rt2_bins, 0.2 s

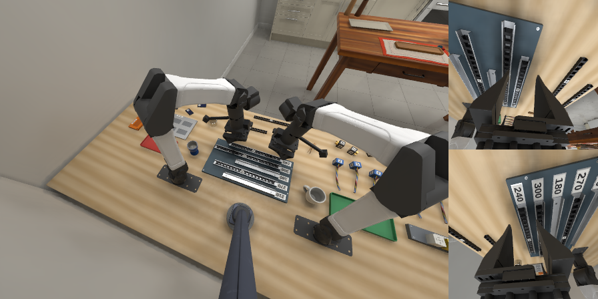R 300 -98 80, 0 20 -98, -100 -1 0, 48. L 299 148 78, 0 -19 -98, 100 -1 0, 53. Camera -96 25 631, 49 19 -85, 36 -93 0

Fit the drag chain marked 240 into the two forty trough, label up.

0 131 108 148 129 128 127 1 129 145 150 127 128 128 0
